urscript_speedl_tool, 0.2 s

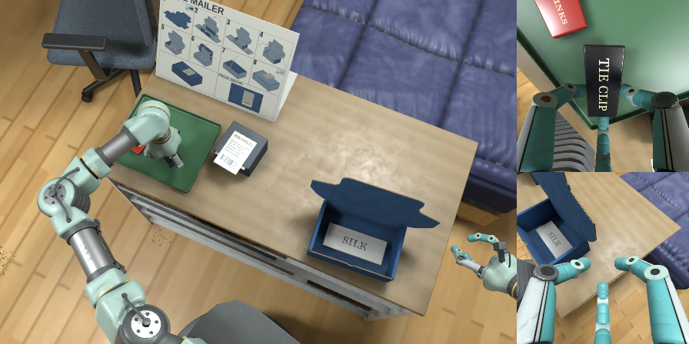R 503 1129 203, -36 69 63, 92 36 14, 40, tips 0 -28 147, 24 14 147, -24 14 147. L -260 1258 501, 0 100 0, 35 0 94, 48, tips 0 33 146, 28 -16 146, -28 -15 146. Base. Camera 2052, 0 94 34, 100 0 0

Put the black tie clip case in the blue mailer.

speedl(in_tool([0.000, 0.000, 0.000, 0.00, 0.00, 0.00]), a=5) # right
rq_move(184) # right
set_thumb([0.000, 0.000, 0.000]) # right
set_index([0.000, 0.000, 0.000]) # right
set_middle([0.000, 0.000, 0.000]) # right
speedl(in_tool([-0.199, -0.052, -0.077, 0.01, -0.01, -0.13]), a=5) # left
rq_move(195) # left
set_thumb([0.000, 0.000, 0.000]) # left
set_index([0.000, 0.000, 0.000]) # left
set_middle([0.000, 0.000, 0.000]) # left
set_base([0.000, 0.000, 0.00])
